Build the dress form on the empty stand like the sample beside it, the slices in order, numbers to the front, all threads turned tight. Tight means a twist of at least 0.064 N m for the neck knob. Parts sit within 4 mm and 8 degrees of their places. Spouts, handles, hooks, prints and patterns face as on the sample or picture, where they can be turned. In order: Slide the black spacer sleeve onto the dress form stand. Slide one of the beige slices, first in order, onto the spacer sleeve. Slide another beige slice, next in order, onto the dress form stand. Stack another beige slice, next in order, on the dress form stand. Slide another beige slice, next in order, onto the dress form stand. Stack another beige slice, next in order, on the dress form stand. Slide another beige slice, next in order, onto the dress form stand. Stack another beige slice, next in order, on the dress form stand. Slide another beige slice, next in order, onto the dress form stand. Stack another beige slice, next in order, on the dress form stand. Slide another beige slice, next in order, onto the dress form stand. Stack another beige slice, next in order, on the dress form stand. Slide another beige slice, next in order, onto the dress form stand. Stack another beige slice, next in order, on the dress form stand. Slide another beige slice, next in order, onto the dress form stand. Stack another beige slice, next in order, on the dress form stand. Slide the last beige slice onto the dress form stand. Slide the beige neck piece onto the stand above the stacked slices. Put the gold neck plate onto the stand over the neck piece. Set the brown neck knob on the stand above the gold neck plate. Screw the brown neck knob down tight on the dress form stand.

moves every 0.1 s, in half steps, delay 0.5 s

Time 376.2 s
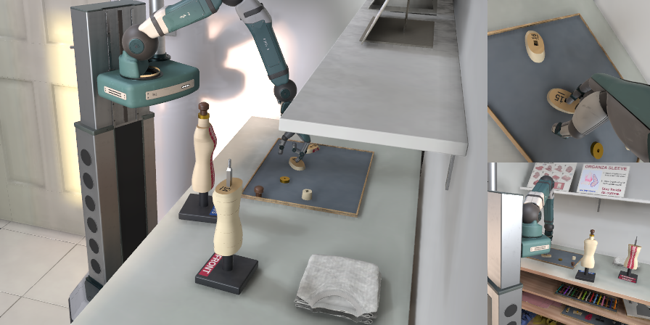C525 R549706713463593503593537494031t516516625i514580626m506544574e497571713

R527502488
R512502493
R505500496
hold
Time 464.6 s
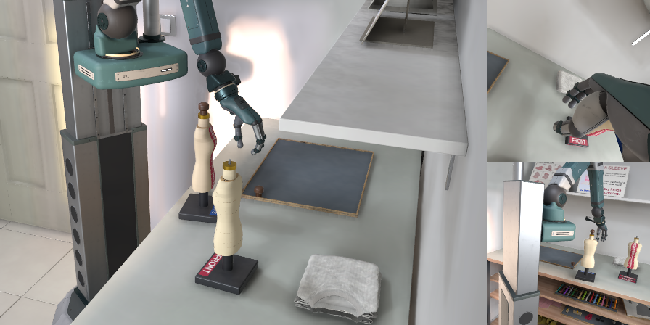C525 R512657613504600501576498435039t515520625i524574625m506574626e455525652

R507574576500482500500
R503578571500484500500
R501582566500484500500
R501578553500488500500
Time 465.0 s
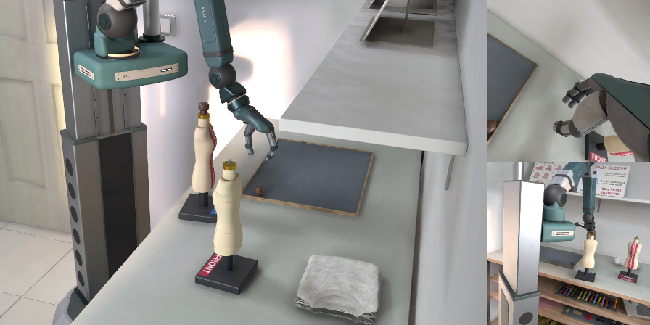C525 R520670630502600500586498449039t515520625i524574625m506574626e467533654

R501568538500492500500
R500552523
R500536513500498500500
R500520506
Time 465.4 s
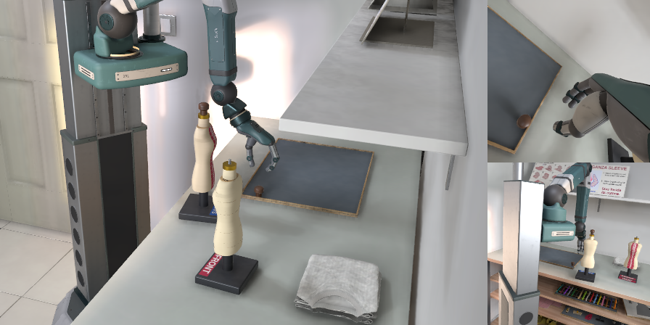C525 R521686645501600500592499460039t515519625i524574625m506574626e479545658

hold
hold
R499502509500498500500
R497504516500496500500
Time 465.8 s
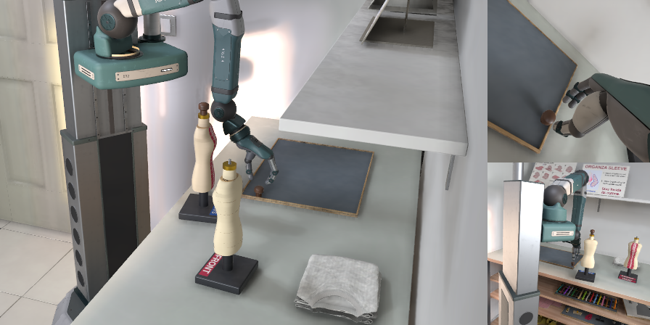C525 R521701652501600500594499465039t515519625i524574625m506574626e488560660

R497510514
R499516509500498500500
R501524504
R500526500
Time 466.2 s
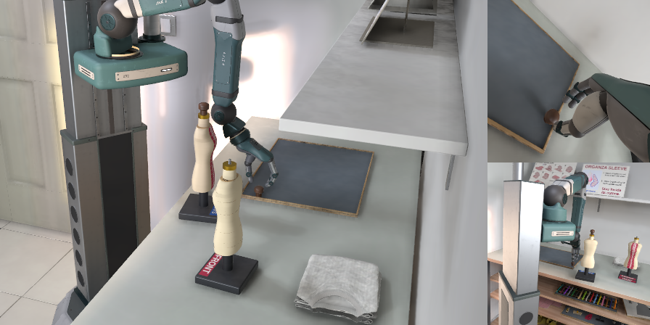C525 R521701652501600500594499466039t515519625i524574625m506574626e489561660

R498522501
R500514500
R500508500
hold
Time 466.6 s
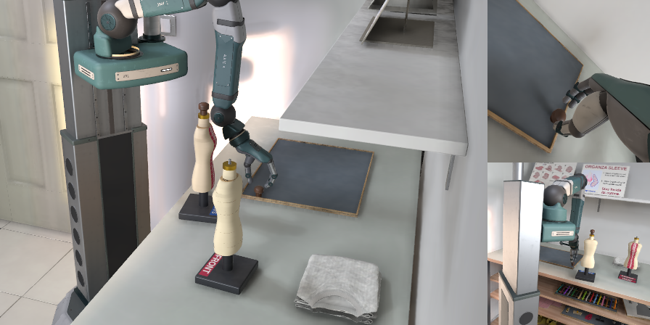C525 R521704655501600500595499468039t515519625i524574625m506574626e490563661

hold
Rt500506500i500495500m500494500
hold
Ri500495500m500494500
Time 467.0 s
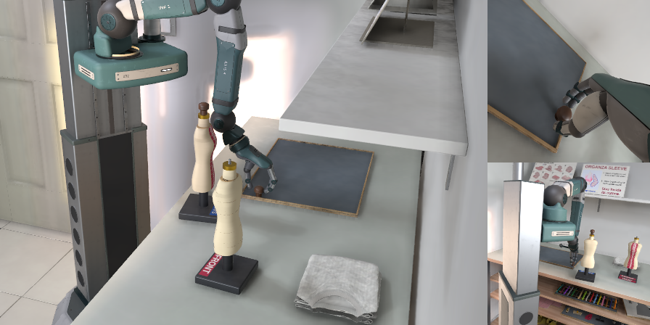C525 R521709655501600500595499468039t515519625i524574625m506574626e491568661

Rt500505500i500495500m500494500
Rt500505500i500495500m500494500
Rt500505500i500495500m500494499
Rt500500499i500495500m500499499
Ri500494500
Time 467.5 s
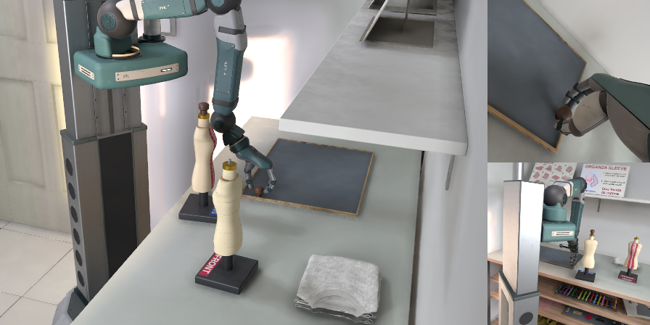C525 R521709655501600500595499468030t515524625i524569625m506569626e491568661

Rt500504499i500499500m500497499
Rt500509499i500499499m500495499
Rt501513498i499498499m500494499
Ri499497499m500495498
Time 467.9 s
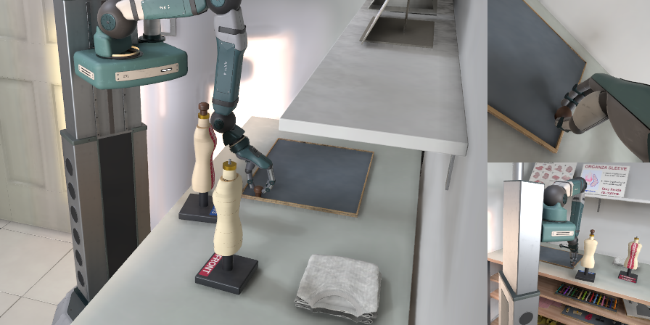C525 R521709655501600500595499468023t515527625i524564626m506565626e491568661

Ri499496499m500494498
R500496500
R500490500
R500482500m500493497
